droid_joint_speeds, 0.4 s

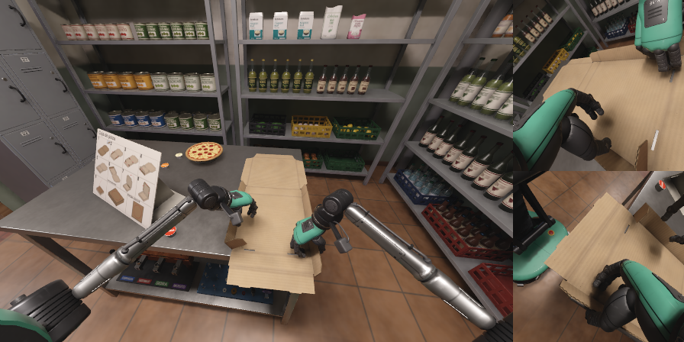R joints 33 34 -46 101 58 -88 -46, 400 -128 876, 0 -36 -93, -3 93 -36, 40, tips 15 19 124, 23 73 125, 6 75 125, -9 40 66, -21 39 59. L joints 23 35 -34 112 40 -67 5, 462 97 929, 3 -3 -100, -79 61 -4, 40, tips 15 -20 124, 24 -75 125, 6 -75 125, -10 -40 66, -21 -39 59. Torso joints 346. Base. Head 7 35. Camera 101 11 1417, 79 10 -61, 12 -99 0

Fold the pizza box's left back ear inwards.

[0.00, 0.00, 0.00, 0.00, 0.00, 0.00, 0.00, 0.51, 0.000, 0.000, 0.000, 0.000, 0.004, 0.000, 0.000, 0.000, 0.000, 0.000, 0.000, 0.000, 0.000, 0.000, 0.000, 0.10, -0.50, 0.11, -0.40, -1.14, -0.14, 1.17, 0.56, 0.003, 0.003, 0.000, 0.000, 0.000, 0.000, 0.000, 0.000, 0.000, 0.000, 0.000, 0.000, 0.000, 0.000, 0.000, 0.000, 0.000, 0.000, 0.000, 0.00, 0.00]
